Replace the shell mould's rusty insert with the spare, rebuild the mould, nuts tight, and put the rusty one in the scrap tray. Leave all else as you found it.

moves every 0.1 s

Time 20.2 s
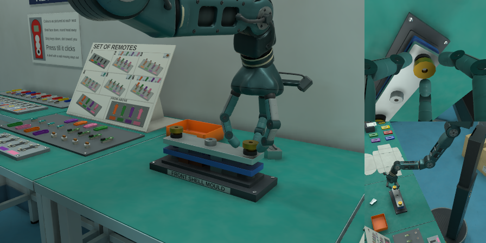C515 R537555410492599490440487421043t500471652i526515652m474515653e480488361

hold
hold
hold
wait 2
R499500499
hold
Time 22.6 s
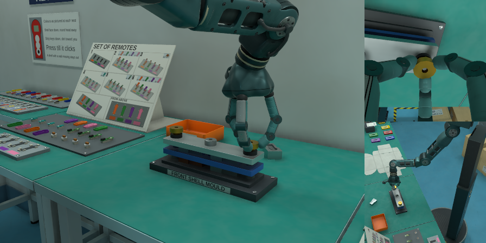C515 R537556410509599490561487422023t500479651i517510651m483510651e489482365

R499498500499448500500t500530481i465479471m535479470
R499498499499447500500t500531481i465479470m536479470
R499498499500447500500m535479470
R499498499500448500500
R499498499499448499500
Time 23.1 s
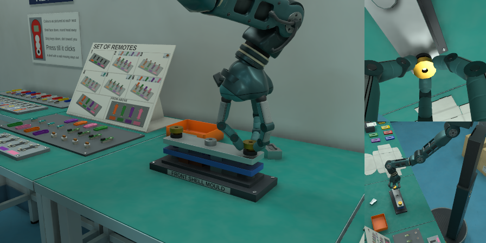C515 R537556410513599502599487506023t500479651i517510651m484510651e497474373

R499498499499447499500t500530481i465479471m535479471
R499498498500448500500
R499498498500448500500i466479471m535479471
R500498498499447499500i466479471m535479471
R500498498500447498500i465478470m535478470
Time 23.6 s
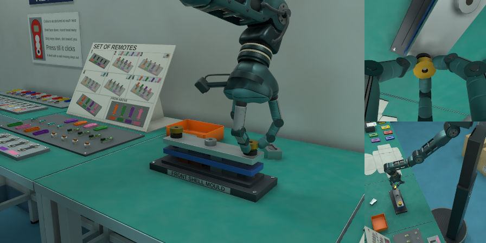C515 R537556410506599511550487585023t500479651i517510651m483510651e496472378

R500498498500448499500t500531481i465478470m536478470
R500498498500447499500i465478470m536478470
R500498498500447499500i465478470
R501498498501447499500t500530481i465478470m535478470
R501498499501447499500i466478470m535478470
